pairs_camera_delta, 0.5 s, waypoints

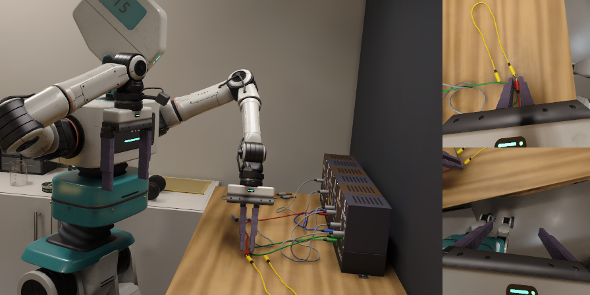R -220 74 1240, -6 98 18, -44 13 -89, 128. L 71 272 1463, -7 98 -17, -100 -7 2, 15. Base. Camera 552, 6 -98 -18

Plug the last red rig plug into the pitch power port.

R: position x=+0 y=+0 z=+0 | L: position x=-1 y=+11 z=+8 rotation rx=+0.4 ry=-0.3 rz=+0.0 | base forward=+0 left=+0 turn_left=+0.0
